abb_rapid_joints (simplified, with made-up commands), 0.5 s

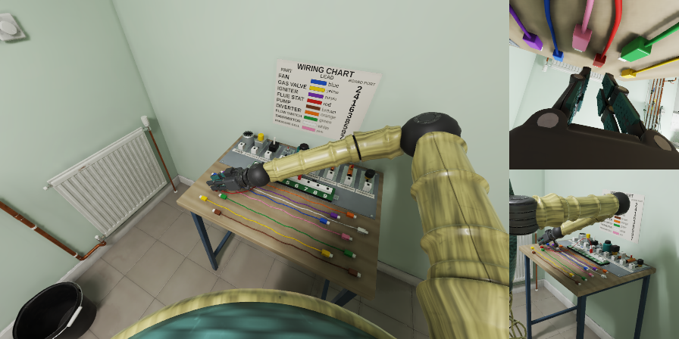R joints 95 25 59 108 7 10 84, 701 190 53, 27 82 -50, -95 31 0, 23. Torso joints 681. Base. Camera 133 2 684, 72 2 -69, 3 -100 0
MoveAbsJ [95.1,24.8,59.2,108.4,6.9,10.5,84.2], v10, fine, tool0;
g_MoveTo 23.0;
Set_torso [681.3];
Set_base [0.0,0.0,0.0];

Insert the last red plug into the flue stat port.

MoveAbsJ [89.8,25.9,62.3,107.1,2.6,10.6,83.7], v50, fine, tool0;
g_MoveTo 23.2;
Set_torso [683.8];
